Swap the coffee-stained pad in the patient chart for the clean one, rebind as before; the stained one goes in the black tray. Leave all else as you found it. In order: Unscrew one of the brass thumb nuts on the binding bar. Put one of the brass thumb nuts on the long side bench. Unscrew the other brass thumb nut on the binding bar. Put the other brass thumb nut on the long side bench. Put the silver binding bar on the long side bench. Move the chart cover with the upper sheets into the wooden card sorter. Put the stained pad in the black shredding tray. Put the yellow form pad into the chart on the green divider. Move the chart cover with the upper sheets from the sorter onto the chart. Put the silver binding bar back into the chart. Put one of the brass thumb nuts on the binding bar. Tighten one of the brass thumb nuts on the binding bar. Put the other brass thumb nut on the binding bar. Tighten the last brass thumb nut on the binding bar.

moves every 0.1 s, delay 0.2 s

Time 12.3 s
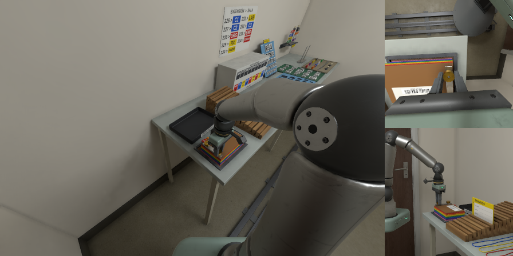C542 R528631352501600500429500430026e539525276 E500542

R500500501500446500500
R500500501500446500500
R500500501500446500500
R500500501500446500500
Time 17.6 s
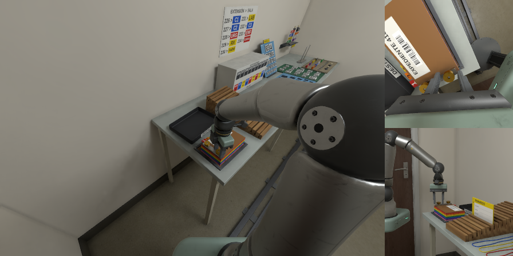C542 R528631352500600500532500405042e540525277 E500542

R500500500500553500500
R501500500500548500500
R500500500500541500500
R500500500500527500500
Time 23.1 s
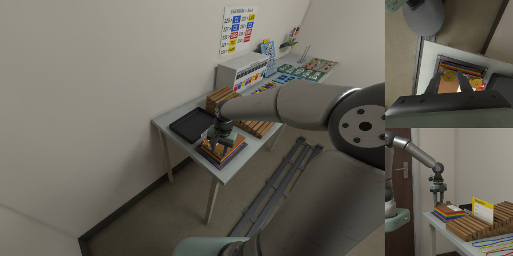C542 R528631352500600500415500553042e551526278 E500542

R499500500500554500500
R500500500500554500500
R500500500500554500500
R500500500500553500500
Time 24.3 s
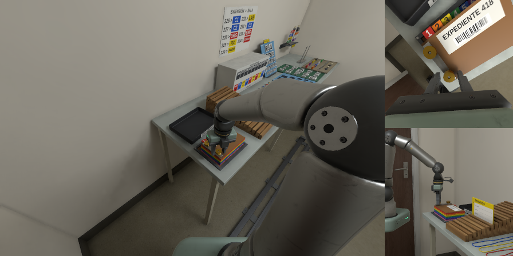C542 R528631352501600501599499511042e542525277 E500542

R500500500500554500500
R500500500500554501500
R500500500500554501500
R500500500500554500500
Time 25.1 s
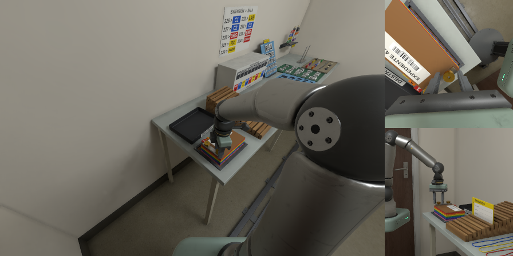C542 R528631352500600500501500400042e539525276 E500542

R500500500500548500500
R499499500500542500500
R500499500501528500500
R500499500501514500500
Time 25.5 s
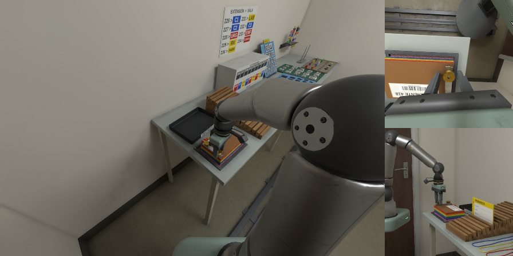C542 R528631352500600500436500423042e538525276 E500542

hold
hold
R500500500500500500460
R500500500500500500460
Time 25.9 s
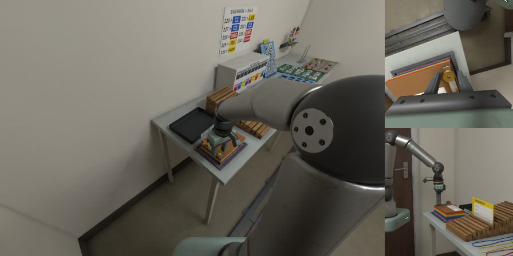C542 R528631352500600501413501451042e537524276 E500542

R500500500500500500464
hold
R500500500500498500500
R500500500500492500500
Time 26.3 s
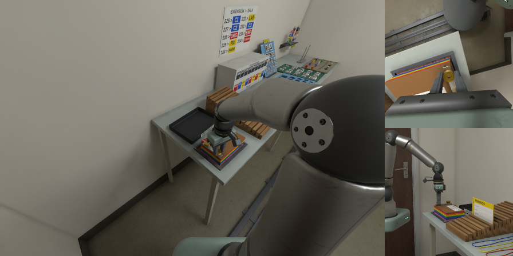C542 R528631352500600501413501451026e537524276 E500542

R500500500500483500500
R500500500500469500500
R500500500500457500500
R500500500500450500500e506501501
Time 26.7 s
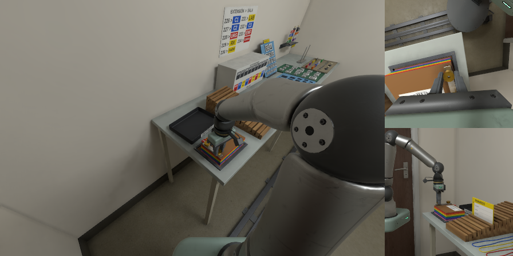C542 R528631352500600501420501440026e538524276 E500542

R500500500500447499500
R500500500500446499500
R500501500500445499500
R500501500500446500500
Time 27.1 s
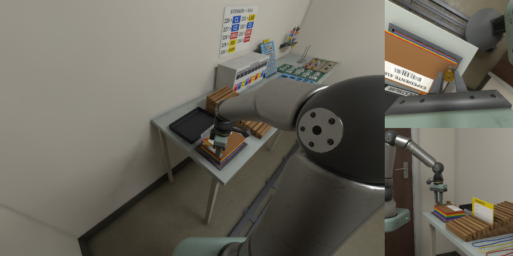C542 R528631352500600501481501402026e539524276 E500542

R500501500499446500500
R500501500500446499500
R500501500500446500500
R500501500500446500500
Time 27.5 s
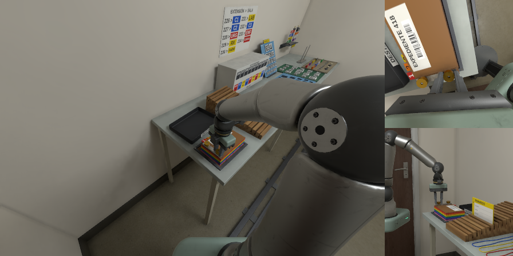C542 R528631352500600501560500420026e540525276 E500542

R500501500500446499500
R500501501500446499500
R500501501500446499500e507501502
R500501500500445499500
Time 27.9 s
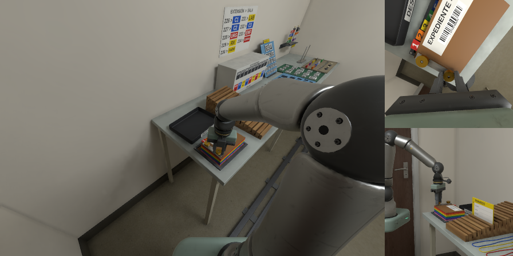C542 R528631352500600501598500480026e541525276 E500542

R500501500500446500500
R500501500500446500500
R500501500500446499500
R500501500500446499500
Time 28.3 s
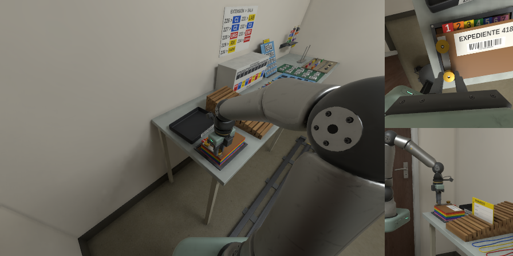C542 R528631352500600501574500568026e543525276 E500542

R500501500500446500500
R500501500500446500500
R500501500500446500500e510502502
R500501500500446500500
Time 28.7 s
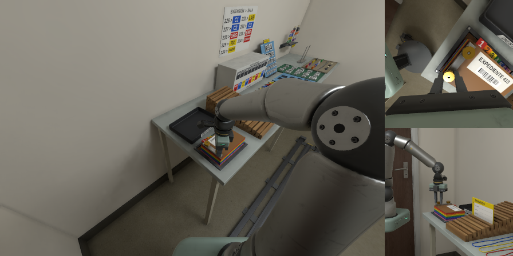C542 R528631352500600500499500600026e545525277 E500542

R500501500500447500500
R500501500500451500500
R500501500500458500500
R500501500500472499500
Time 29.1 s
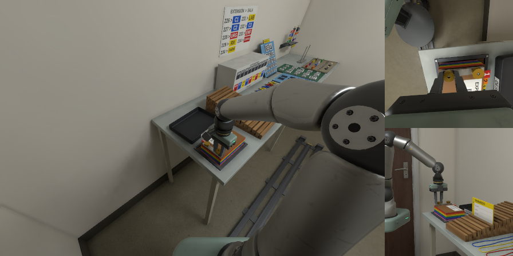C542 R528631352500600500433500574026e549526277 E500542

R500501500500486500516e507501502
R500501500500495500500
hold
hold
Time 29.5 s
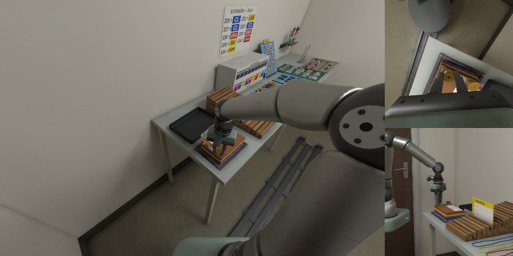C542 R528631353500600500405500530027e552526278 E500542

R500500500500501500500
R500500500500507500500
R500500500500517500500
R500500500500531500500
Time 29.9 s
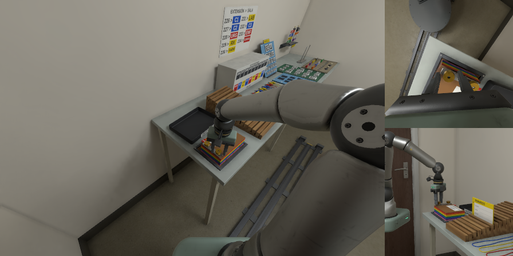C542 R528631352500600500404500528042e552526278 E500542

R500500500500544500500
R499500500500551500500
R500500500500553500500
R500500500500554500500
